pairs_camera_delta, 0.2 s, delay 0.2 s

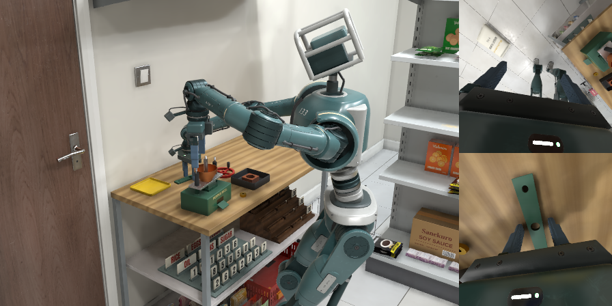R -179 103 2239, 1 93 36, -71 -25 66, 50. L -96 11 1522, 0 94 35, 12 -35 93, 110. Base. Camera 904, 0 -93 -35

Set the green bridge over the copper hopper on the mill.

R: position x=+0 y=+0 z=+0 rotation rx=-0.2 ry=+0.0 rz=+0.0 grip=-43 | base forward=+0 left=+0 turn_left=+0.0
